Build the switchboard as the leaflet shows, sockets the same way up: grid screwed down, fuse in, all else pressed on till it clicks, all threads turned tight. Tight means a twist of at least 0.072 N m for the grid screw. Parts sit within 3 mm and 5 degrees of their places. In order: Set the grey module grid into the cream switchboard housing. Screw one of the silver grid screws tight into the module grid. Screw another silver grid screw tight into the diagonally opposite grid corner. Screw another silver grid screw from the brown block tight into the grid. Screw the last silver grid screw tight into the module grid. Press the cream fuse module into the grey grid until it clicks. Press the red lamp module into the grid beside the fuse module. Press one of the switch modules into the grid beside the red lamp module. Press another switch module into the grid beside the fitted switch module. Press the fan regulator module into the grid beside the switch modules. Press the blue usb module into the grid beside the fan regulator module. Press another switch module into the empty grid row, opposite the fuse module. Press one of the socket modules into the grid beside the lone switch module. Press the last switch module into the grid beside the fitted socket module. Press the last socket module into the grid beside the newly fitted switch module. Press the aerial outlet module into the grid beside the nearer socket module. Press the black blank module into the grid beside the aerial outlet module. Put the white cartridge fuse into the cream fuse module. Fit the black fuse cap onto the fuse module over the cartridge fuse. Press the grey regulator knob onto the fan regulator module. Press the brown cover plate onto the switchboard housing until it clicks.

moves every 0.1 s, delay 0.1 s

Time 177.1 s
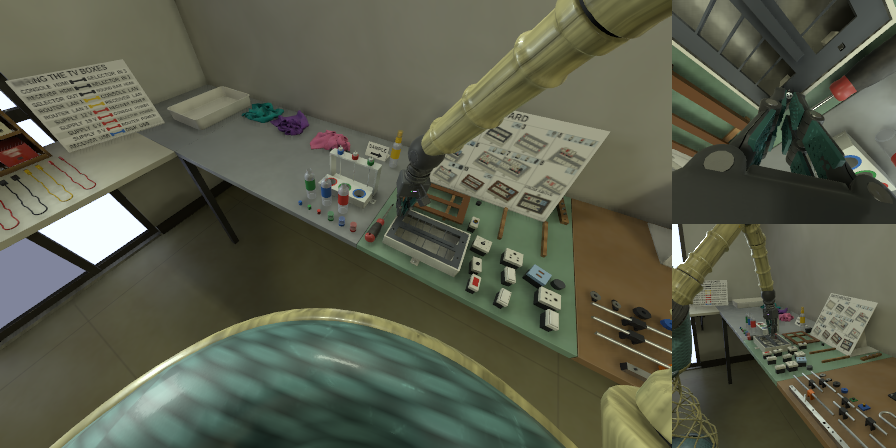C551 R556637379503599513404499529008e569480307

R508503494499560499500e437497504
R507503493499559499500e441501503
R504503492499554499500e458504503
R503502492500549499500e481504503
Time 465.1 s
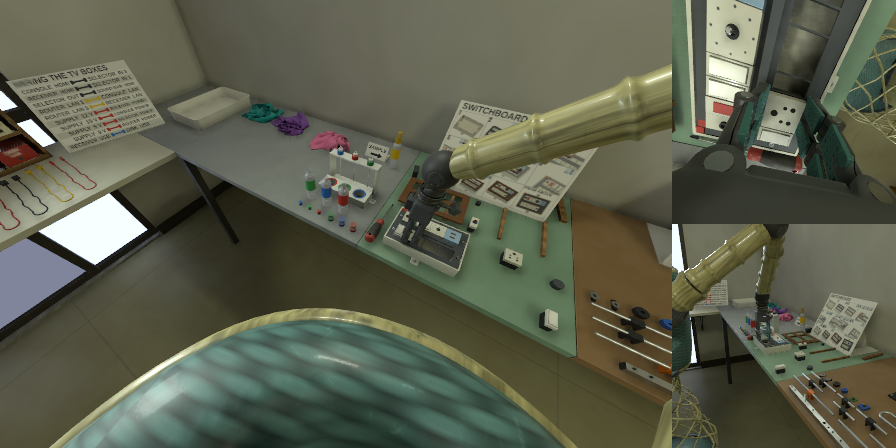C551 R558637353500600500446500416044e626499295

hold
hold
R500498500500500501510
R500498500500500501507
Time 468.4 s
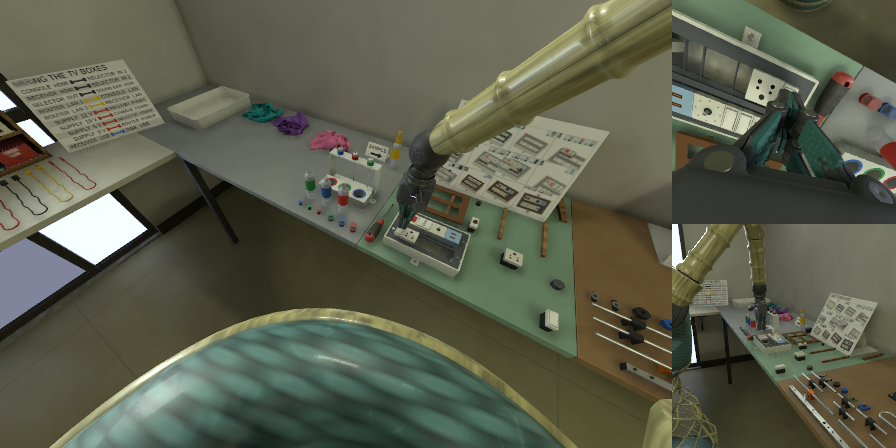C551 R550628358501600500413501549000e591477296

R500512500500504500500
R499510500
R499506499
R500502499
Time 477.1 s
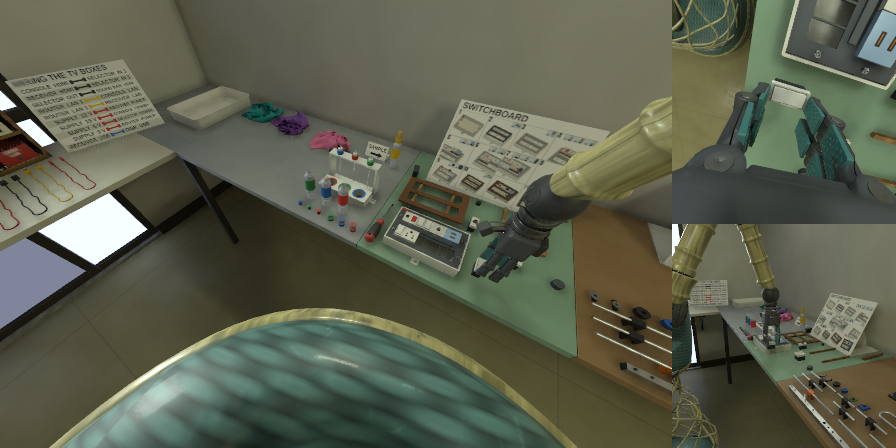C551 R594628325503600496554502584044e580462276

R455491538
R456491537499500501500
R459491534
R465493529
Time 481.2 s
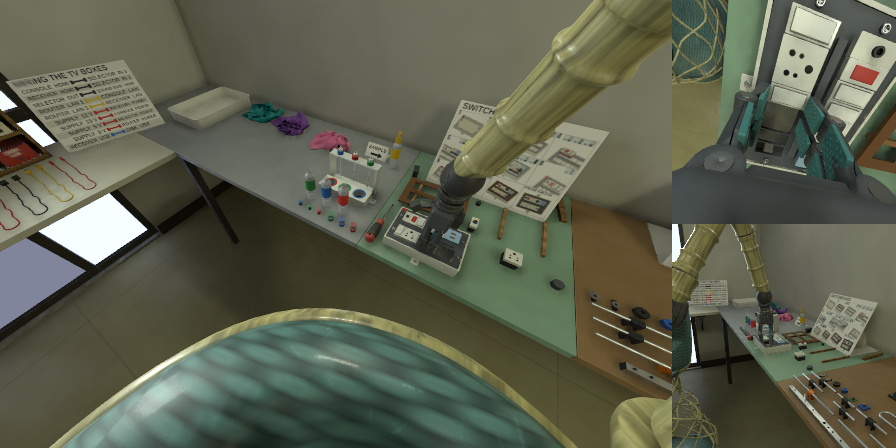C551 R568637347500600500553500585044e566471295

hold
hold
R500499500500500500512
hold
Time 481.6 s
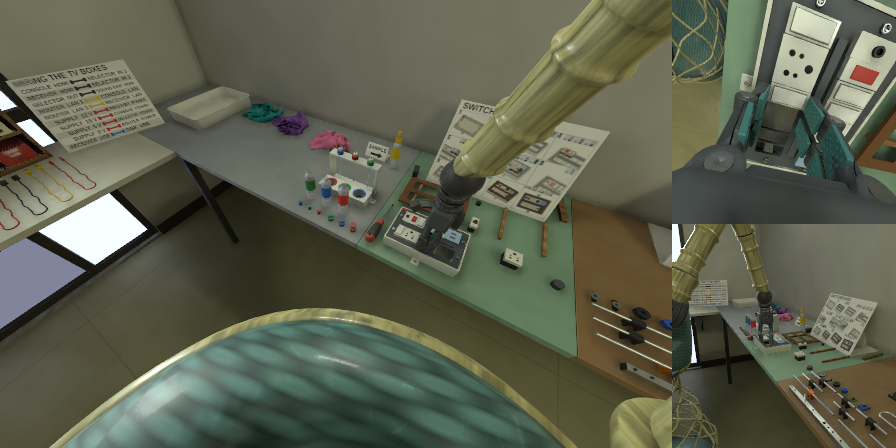C551 R568637347500600500553500585047e566471295

hold
hold
hold
hold
R500497500
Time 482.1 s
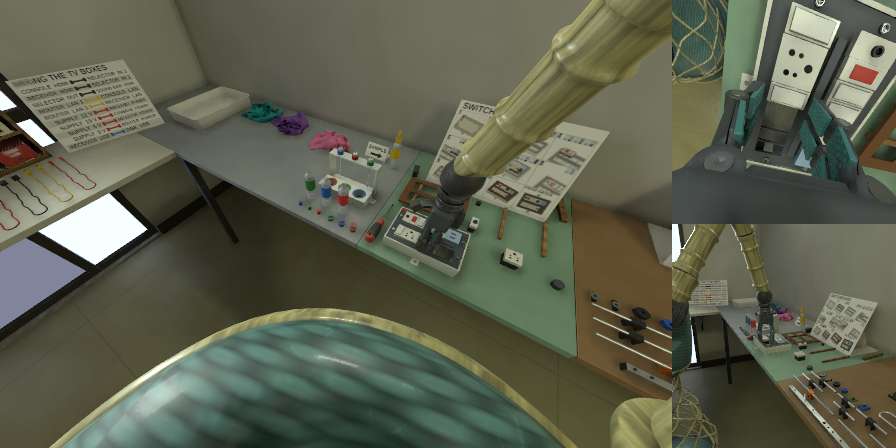C551 R568637347500600500553500585056e566470295

R500492500
R505489499
R514491497e511495490
R526495495e520497491
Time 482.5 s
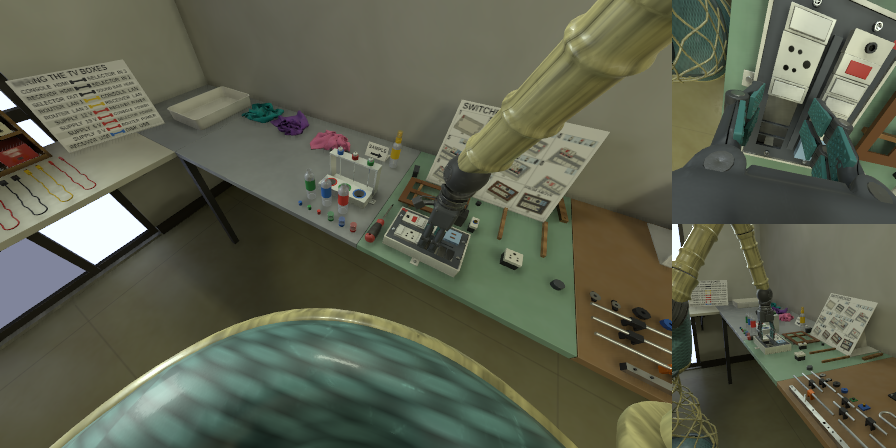C551 R571633347500600500553500585056e568468292

R540498493e529499491
R549499491e535501490
R555500490e538502489
R558500490e538503487
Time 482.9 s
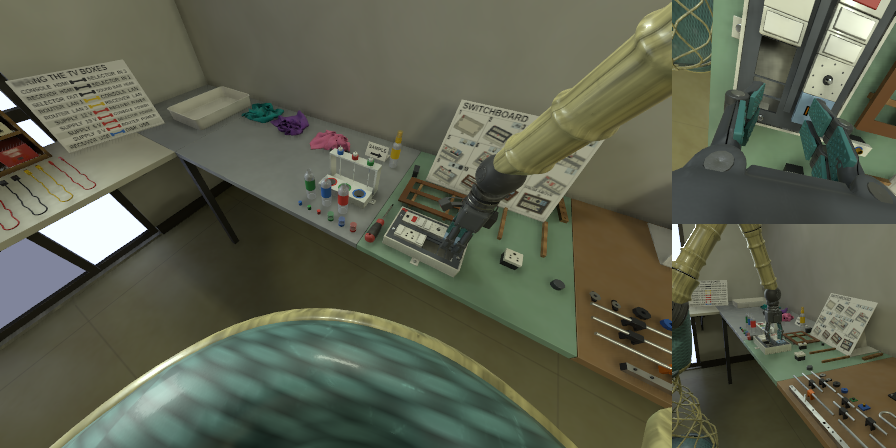C551 R590633343500600500553500585056e583468287

R559500489e538504486
R558499489e536504485
R558499490500501499500e535505484
R554499491e531506485
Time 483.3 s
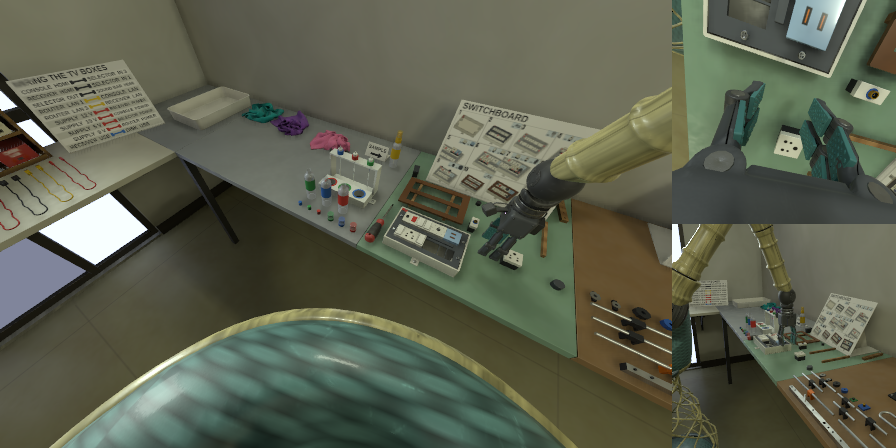C551 R615633338499600500554500584056e601471280

R547499492e526506487
R534502494e519506493
R520507497e511507502
R509511498e505507507
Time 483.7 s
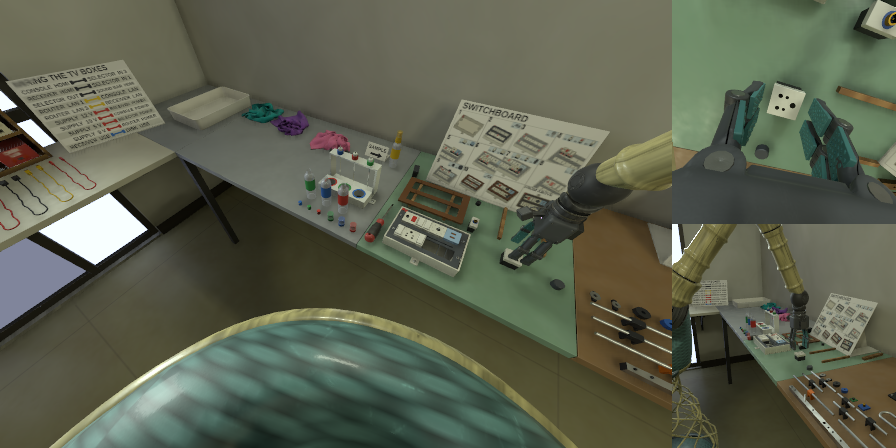C551 R631634335499600500554500584056e611473276

R503511500e502506509
R500508500e500504507
Re499502504
hold
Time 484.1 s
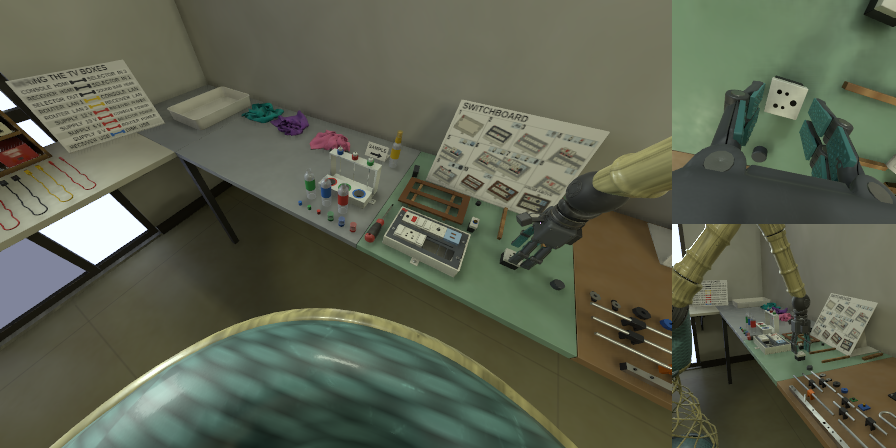C551 R632638335500600500554500584056e611475279

hold
R500502500
R500506500
R499507500
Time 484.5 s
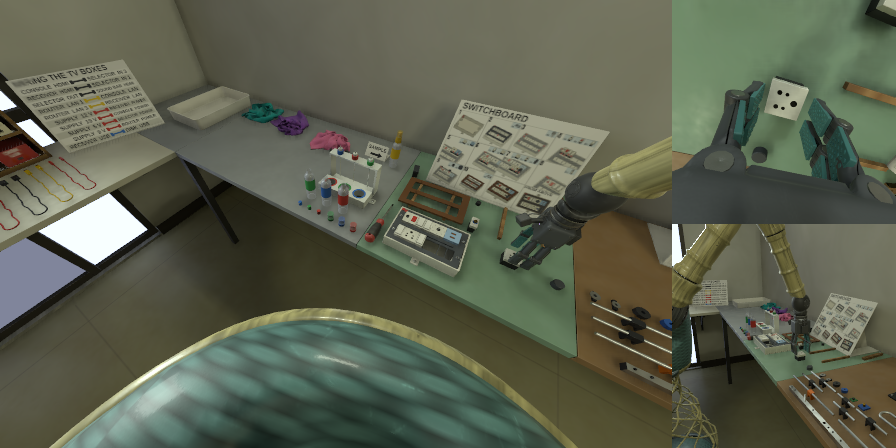C551 R632639335500600500554500584056e612476280

R499506500
R499504500
hold
hold
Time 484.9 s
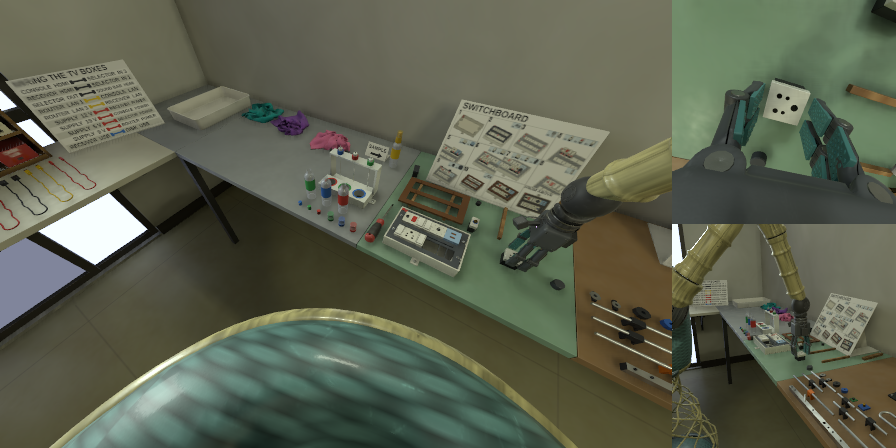C551 R631641335500600500554500584056e612477281

hold
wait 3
R500500500500500500460
R500500500500500500460
R500500500500500500460
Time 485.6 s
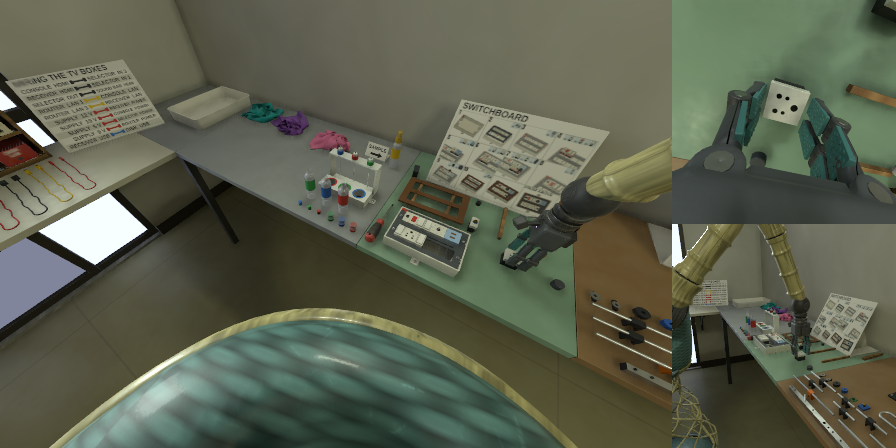C551 R632641335500600500554500584044e612477281

R499500500500500500490
R499500500500500500490
R499500500500500500490
R500497500
R500492500
R496485500
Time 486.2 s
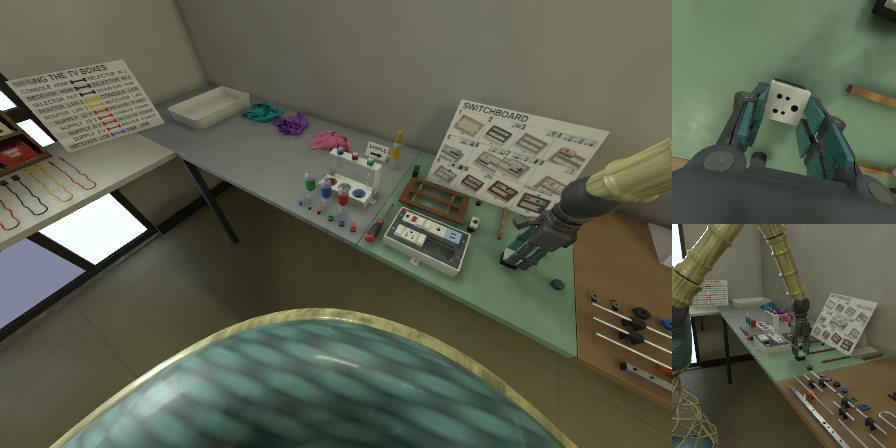C551 R632640335500600500554500584044e611476280

R489478501e489486488
R477478503e481485492
R462484505499500500500e473487501
R452489507e467488507
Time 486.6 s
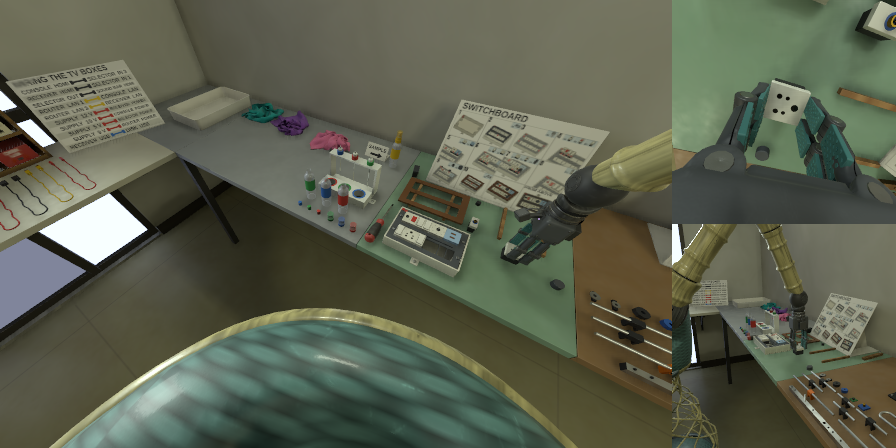C551 R624632336500600500554500584044e603470278

R446490508499500500500e464489508
R444490508499500500500e463490507
R443490508e463491506
R444490508499500501500e464492505
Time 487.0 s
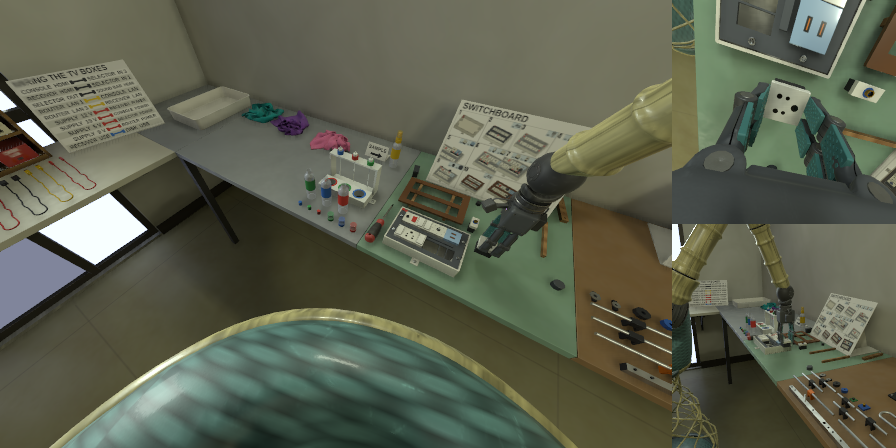C551 R601628339501600498554501584044e586466281

R444490508499500501500e466493503
R450491507e470495502
R458493506499500501500e476496501
R470498505e485499503
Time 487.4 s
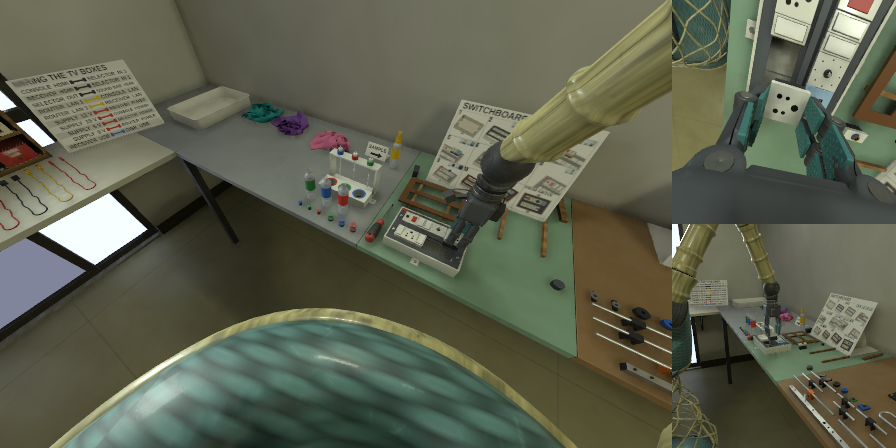C551 R579624342502600497554502584044e571463283

R483505503e493503506
R492509502e499505508
R497511501e501505509
R500508500e501504507
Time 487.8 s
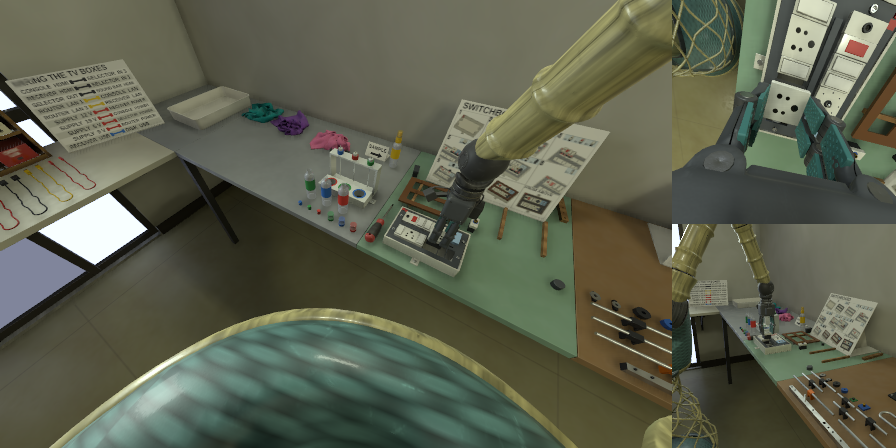C551 R572626344501600496554503584044e569465286

Re500501503
R500500500
hold
hold
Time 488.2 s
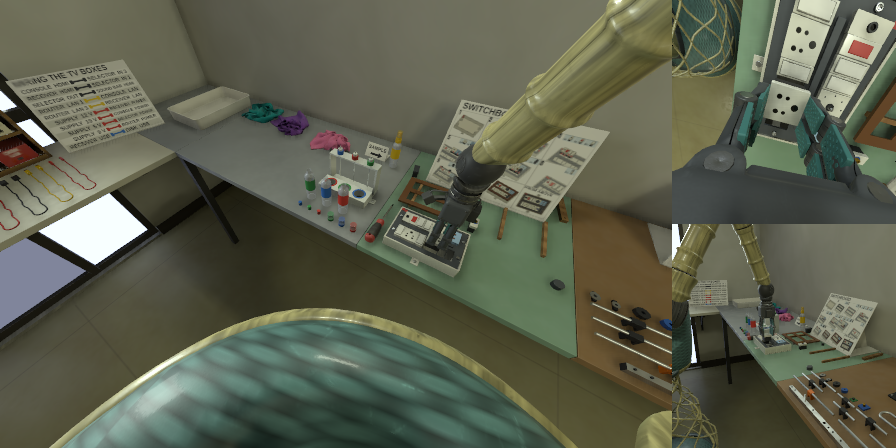C551 R572628344500600496554503584044e569465287

R500504500
R500509499501500500500
R500510500
R500507500
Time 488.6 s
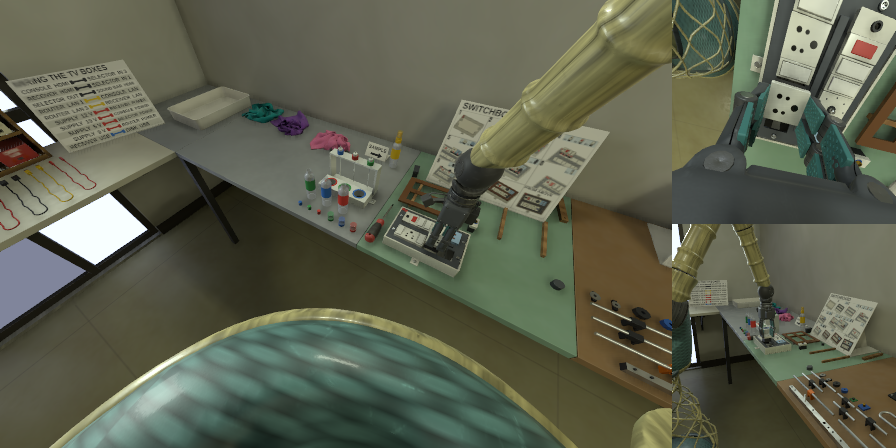C551 R572631344500600497554502584044e569467289

R500504500
R499502500
R499501502
R499501503
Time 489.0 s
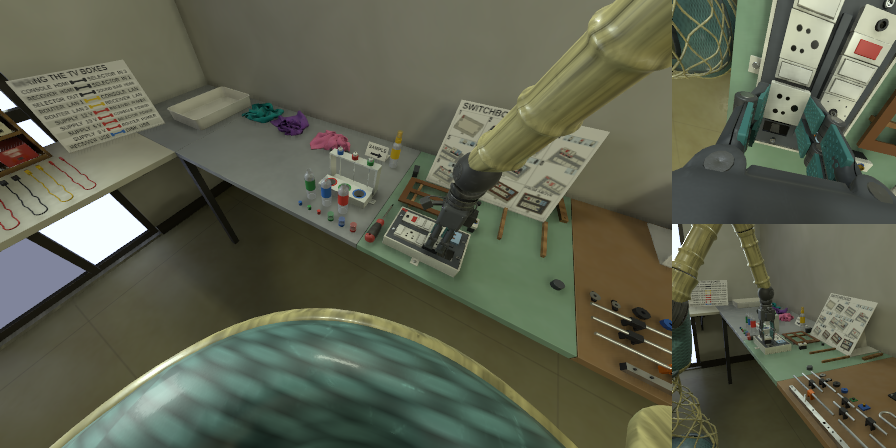C551 R572632344501600497554502584044e568467290

hold
R500501500
R500503499502500501500
R500503499502500501500
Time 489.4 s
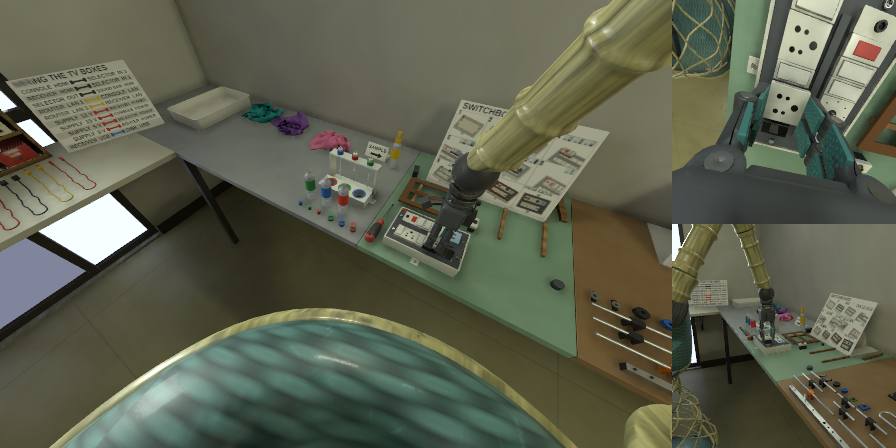C551 R572633344500600498554502584044e569468291

hold
hold
R499504499501500500500
R500508499
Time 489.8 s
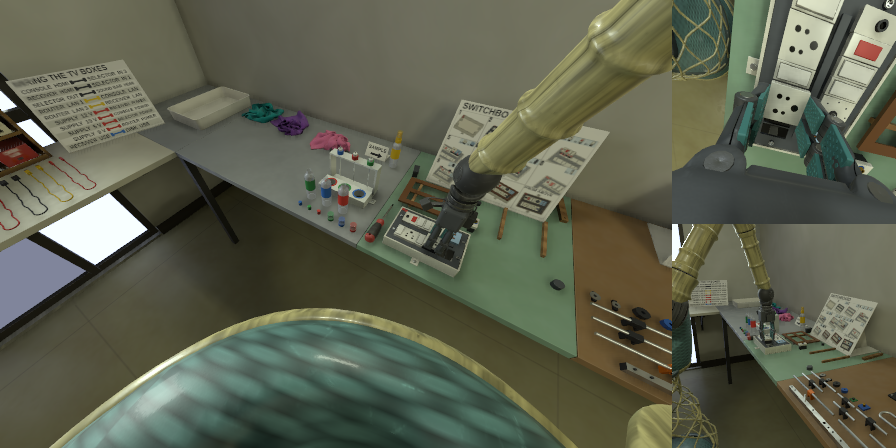C551 R572634344500600499554501584044e570468291

R500510500501500500500
R500509500
R499509499e503505507
R499508500
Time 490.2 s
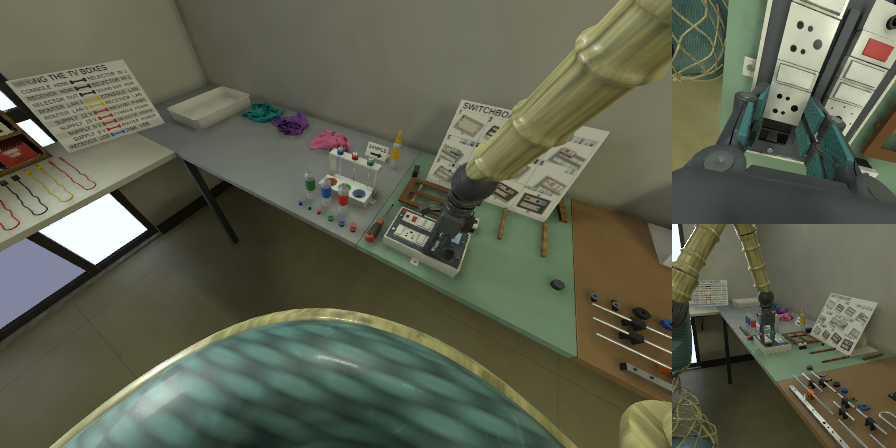C551 R573637344500600500554500584044e571470294

R500510500
hold
R500510500
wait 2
R500504500
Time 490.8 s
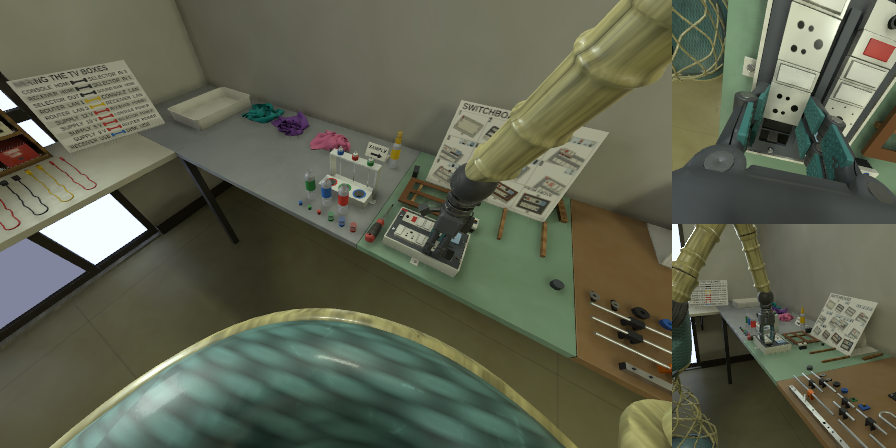C551 R573637344500600500554500584044e571470295

R500499500
R500498500
hold
hold
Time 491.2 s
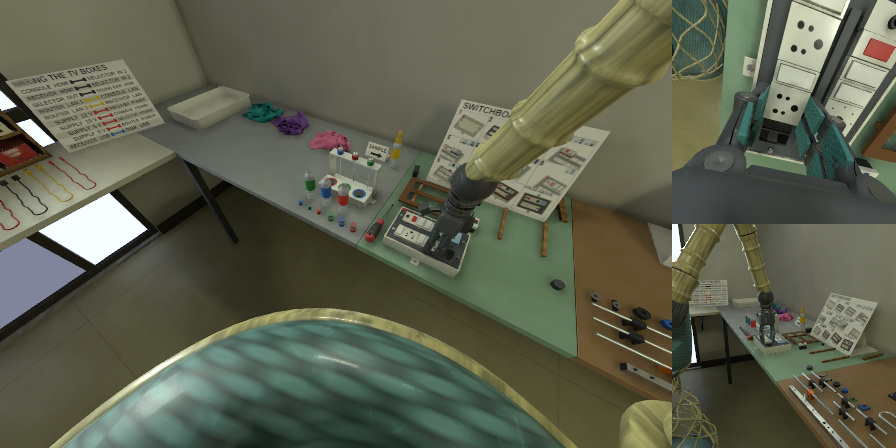C551 R572637344500600500554500584044e570470294

R500498500500500500512
hold
hold
hold
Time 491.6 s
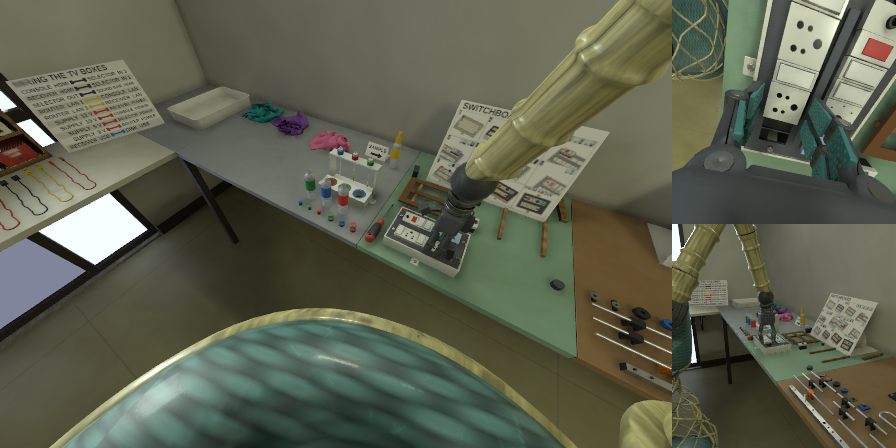C551 R572637344500600500554500584056e570470293

hold
hold
R499497500
R500491500
R504488502
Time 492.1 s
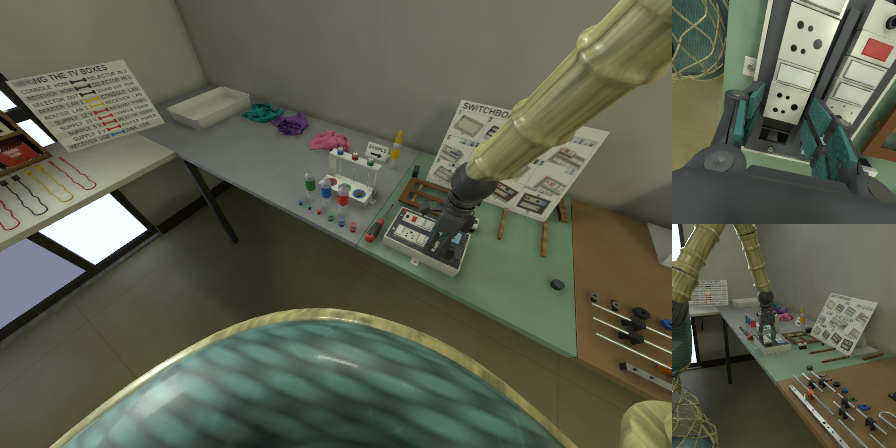C551 R572636344500600500554500584056e570469292

R512488506
R523492512
R535497518
R545499522e533511503
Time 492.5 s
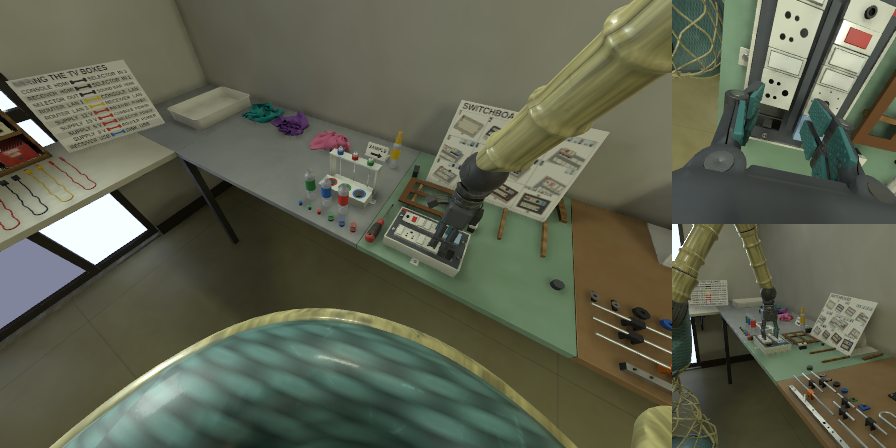C551 R580631347500600500554500584056e577469290

R550499525e536513504
R552499526e533514505
R552499527e530515507
R547499525e527515506
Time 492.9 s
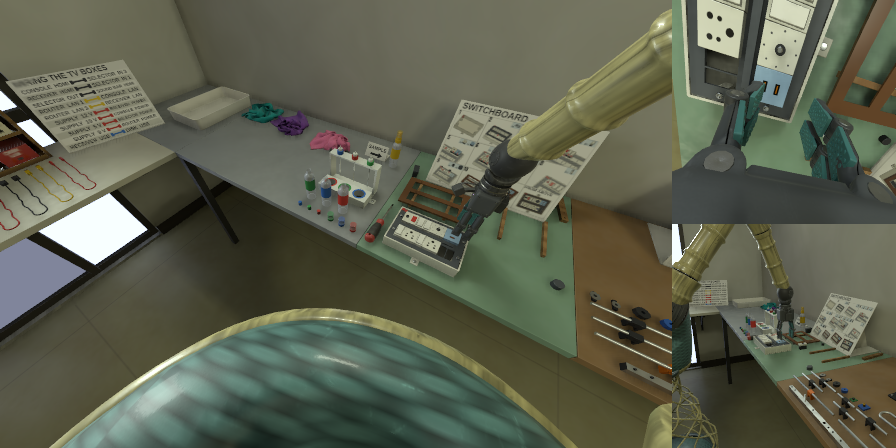C551 R601631358499600500554501584056e592475292

R541499521500501499500e522513505
R530502515e516512506
R517507509e509510507
R507511505e504509508
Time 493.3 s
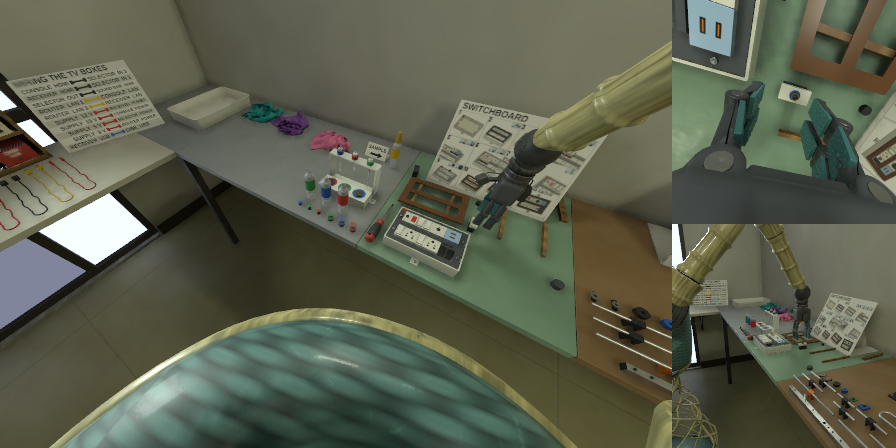C551 R617632366500600499555501584056e600480294

R502511502e501507507
R500508500e500504505
Re499501503
hold
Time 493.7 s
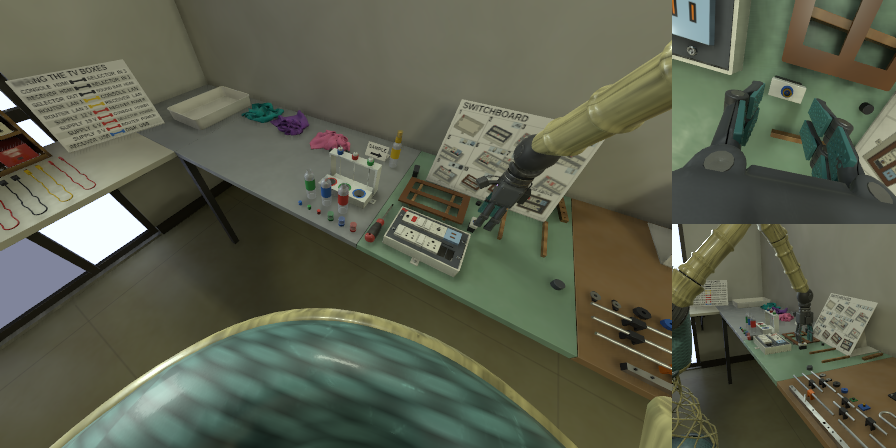C551 R618636367500600499555501584056e601482296

hold
hold
R500504500
R500509500
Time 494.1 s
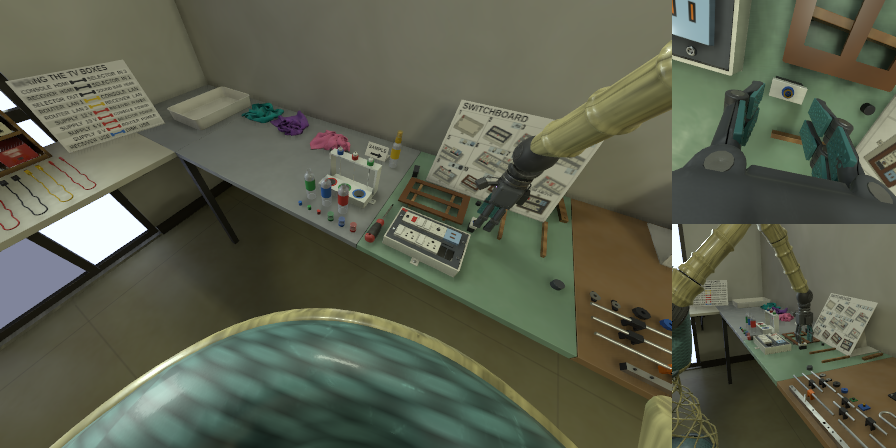C551 R618636367500600499555500584056e601482297

R499511500
R499510500
hold
R500502499
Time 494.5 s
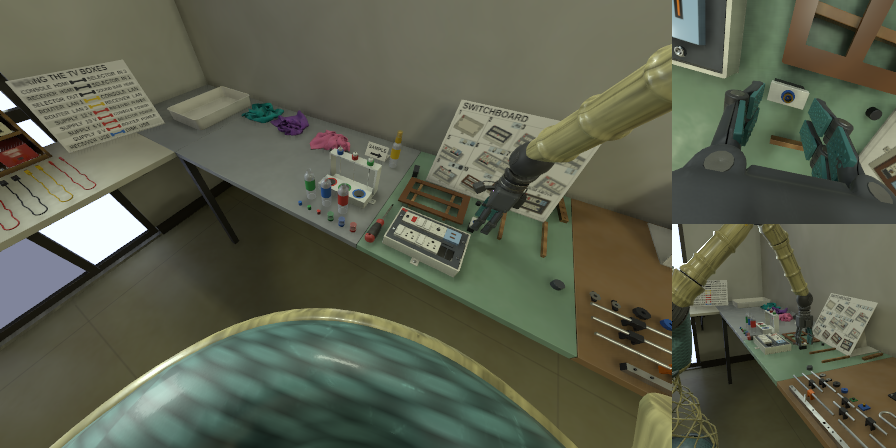C551 R618640367500600499555500584056e601485299

R500500500
hold
R499500500500500500460
R499500500500500500460
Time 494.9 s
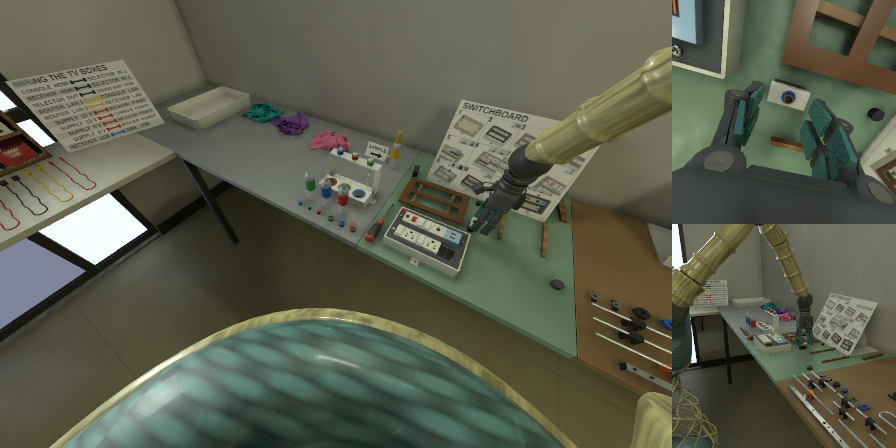C551 R618641367500600499555500584056e601485299

R500500500500500500460
R500500500500500500460
R500500500500500500490
R500500500500500500490
R500499500500500500490
R499494500
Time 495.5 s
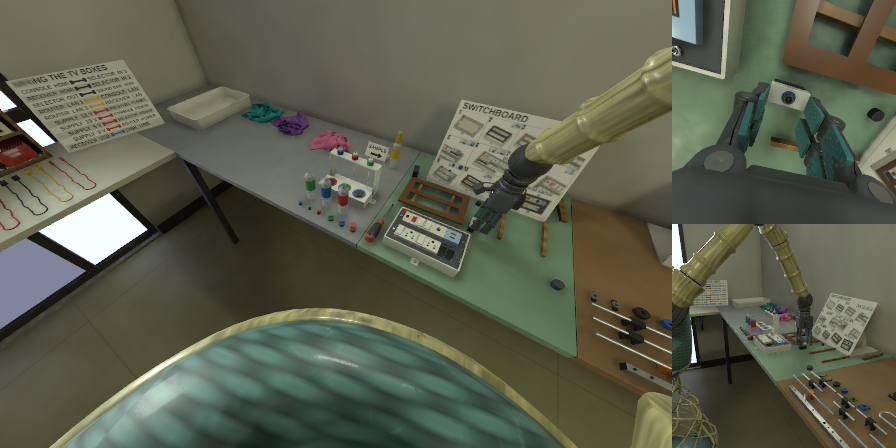C551 R618641367500600500554500584044e601485299

R498488499
R495478496e495486486
R490472491e491480481
R479475483499500499500e483478481
